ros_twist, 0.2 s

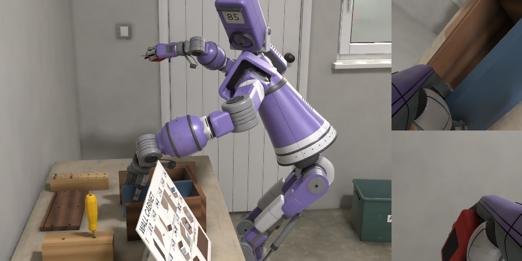R 556 -325 392, 67 -66 -34, 73 66 16, 33, tips -2 22 121, 24 65 124, 5 74 126, -14 67 122. L 415 508 85, 25 10 -96, -37 93 0, 10, tips 15 -33 124, 21 -58 126, 4 -59 125, -13 -59 121. Base. Camera -65 2036 791, 17 -94 -29, -98 -18 -1

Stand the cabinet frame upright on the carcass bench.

right_twist: {linear: {x: 0.000, y: 0.000, z: 0.000}, angular: {x: 0.00, y: 0.00, z: 0.00}}
right_gripper: {position: 0.018}
right_thumb: {thumb_x: 0.000, thumb_y: 0.000, thumb_z: 0.000}
right_index: {index_x: 0.000, index_y: 0.000, index_z: 0.000}
right_middle: {middle_x: 0.000, middle_y: 0.000, middle_z: 0.000}
right_ring: {ring_x: 0.000, ring_y: 0.000, ring_z: 0.000}
left_twist: {linear: {x: 0.076, y: 0.031, z: 0.005}, angular: {x: 0.00, y: 0.00, z: 0.00}}
left_gripper: {position: 0.000}
left_thumb: {thumb_x: 0.000, thumb_y: 0.000, thumb_z: 0.000}
left_index: {index_x: 0.000, index_y: 0.000, index_z: 0.000}
left_middle: {middle_x: 0.000, middle_y: 0.000, middle_z: 0.000}
left_ring: {ring_x: 0.000, ring_y: 0.000, ring_z: 0.000}
cmd_vel: {linear: {x: 0.000, y: 0.000}, angular: {z: 0.00}}
